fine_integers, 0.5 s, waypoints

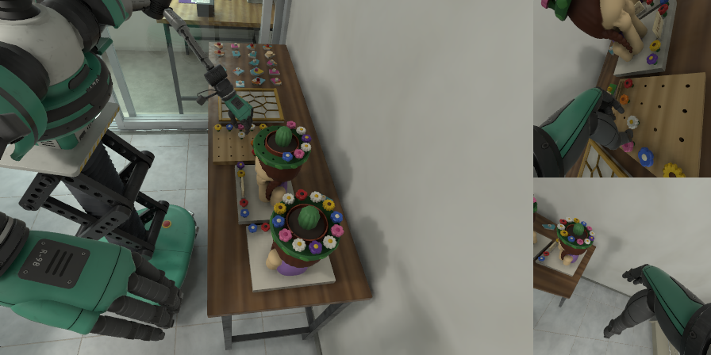R 367 -462 454, 0 0 -100, 100 0 0, 96, tips 15 -12 123, 21 106 124, 4 106 125, -13 107 122, -28 104 102. L 432 281 73, 10 16 -98, -83 56 0, 22, tips 15 -21 124, 15 -73 125, 7 -43 74, -10 -40 66, -21 -39 60. Base. Camera 510 -557 814, 4 63 -77, 99 6 10
36733,-46154,45428,-22205,-22211,-5,9600,1495,-1203,12307,2111,10564,12424,395,10633,12533,-1254,10668,12163,-2815,10435,10223,43242,28065,7282,-13958,26224,1405,2177,1512,-2123,12392,1502,-7255,12528,660,-4345,7436,-983,-4014,6572,-2107,-3886,5977,0,0,0

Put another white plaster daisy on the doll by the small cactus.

36736,-46144,45429,-22203,-22208,-5,9600,1492,-1200,12307,2112,10562,12425,393,10631,12533,-1256,10666,12164,-2816,10434,10224,43293,28076,4442,-13977,26217,1409,2176,1524,-2187,12395,1500,-7152,12522,657,-4351,7410,-989,-4021,6569,-2081,-3878,5982,3,-16,-2
